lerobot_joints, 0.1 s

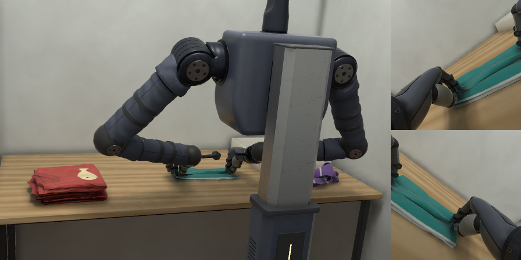R joints 14 35 -68 110 -39 -60 86, 454 -85 26, 45 8 -89, 89 6 46, 0, tips 14 37 125, 20 51 126, 4 51 126, -12 47 121, -27 49 109. L joints 21 40 -79 111 -38 -67 97, 448 116 23, 46 -5 -89, -89 0 -46, 0, tips 16 -42 122, 21 -56 125, 4 -55 125, -12 -52 121, -27 -54 109. Torso joints 760. Base. Camera -1134 630 610, 91 -32 -24, -32 -95 7
{"right_j1.pos": 13.8, "right_j2.pos": 34.8, "right_j3.pos": -67.8, "right_j4.pos": 109.9, "right_j5.pos": -38.7, "right_j6.pos": -59.8, "right_j7.pos": 86.2, "right_grip.pos": 0, "right_thumb_x.pos": 14.5, "right_thumb_y.pos": 36.7, "right_thumb_z.pos": 125.2, "right_index_x.pos": 20.3, "right_index_y.pos": 51.0, "right_index_z.pos": 125.8, "right_middle_x.pos": 3.6, "right_middle_y.pos": 51.4, "right_middle_z.pos": 125.9, "right_ring_x.pos": -12.2, "right_ring_y.pos": 47.1, "right_ring_z.pos": 121.1, "right_little_x.pos": -27.1, "right_little_y.pos": 48.9, "right_little_z.pos": 109.0, "left_j1.pos": 21.4, "left_j2.pos": 40.4, "left_j3.pos": -78.8, "left_j4.pos": 111.4, "left_j5.pos": -38.1, "left_j6.pos": -66.6, "left_j7.pos": 96.7, "left_grip.pos": 0, "left_thumb_x.pos": 15.8, "left_thumb_y.pos": -42.2, "left_thumb_z.pos": 122.0, "left_index_x.pos": 21.2, "left_index_y.pos": -56.3, "left_index_z.pos": 125.1, "left_middle_x.pos": 4.1, "left_middle_y.pos": -55.1, "left_middle_z.pos": 124.6, "left_ring_x.pos": -12.5, "left_ring_y.pos": -51.8, "left_ring_z.pos": 121.4, "left_little_x.pos": -27.5, "left_little_y.pos": -53.7, "left_little_z.pos": 109.0, "t1.pos": 759.6, "forward.pos": 0.0, "left.pos": 0.0, "turn_left.pos": 0.0}

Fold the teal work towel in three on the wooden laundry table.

{"right_j1.pos": 13.9, "right_j2.pos": 34.9, "right_j3.pos": -67.7, "right_j4.pos": 110.0, "right_j5.pos": -38.2, "right_j6.pos": -59.9, "right_j7.pos": 86.0, "right_grip.pos": 0, "right_thumb_x.pos": 16.8, "right_thumb_y.pos": 54.2, "right_thumb_z.pos": 119.3, "right_index_x.pos": 20.3, "right_index_y.pos": 43.0, "right_index_z.pos": 122.9, "right_middle_x.pos": 4.1, "right_middle_y.pos": 48.1, "right_middle_z.pos": 124.0, "right_ring_x.pos": -12.2, "right_ring_y.pos": 47.5, "right_ring_z.pos": 121.1, "right_little_x.pos": -27.5, "right_little_y.pos": 49.8, "right_little_z.pos": 109.0, "left_j1.pos": 21.4, "left_j2.pos": 40.4, "left_j3.pos": -78.8, "left_j4.pos": 111.3, "left_j5.pos": -38.1, "left_j6.pos": -66.6, "left_j7.pos": 96.8, "left_grip.pos": 0, "left_thumb_x.pos": 16.2, "left_thumb_y.pos": -47.4, "left_thumb_z.pos": 119.9, "left_index_x.pos": 20.4, "left_index_y.pos": -51.3, "left_index_z.pos": 123.4, "left_middle_x.pos": 4.2, "left_middle_y.pos": -54.3, "left_middle_z.pos": 123.4, "left_ring_x.pos": -12.5, "left_ring_y.pos": -51.8, "left_ring_z.pos": 121.4, "left_little_x.pos": -27.4, "left_little_y.pos": -53.7, "left_little_z.pos": 109.0, "t1.pos": 759.6, "forward.pos": -0.1, "left.pos": 0.0, "turn_left.pos": 0.0}
